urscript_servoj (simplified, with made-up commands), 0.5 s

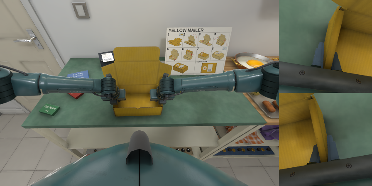R joints 83 29 -111 99 -128 61 -97, 511 -106 21, 43 1 -90, 3 -100 0, 10. L joints 80 32 -108 99 -129 64 -96, 509 124 18, 41 1 -91, 4 -100 0, 9. Torso joints 456. Base. Head 0 48. Camera 101 -1 523, 67 0 -74, 0 -100 0
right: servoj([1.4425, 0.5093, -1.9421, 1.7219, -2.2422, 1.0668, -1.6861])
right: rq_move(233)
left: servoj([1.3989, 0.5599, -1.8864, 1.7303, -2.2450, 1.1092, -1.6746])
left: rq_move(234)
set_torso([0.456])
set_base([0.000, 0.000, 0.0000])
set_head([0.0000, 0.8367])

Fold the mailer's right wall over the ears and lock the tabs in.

right: servoj([1.5936, 0.5302, -1.8435, 1.7148, -1.8024, 1.2277, -1.9294])
right: rq_move(196)
left: servoj([1.5541, 0.6078, -1.7822, 1.7744, -1.8382, 1.2833, -1.8775])
left: rq_move(195)
set_base([0.000, 0.000, -0.0001])
set_head([-0.0010, 0.8347])
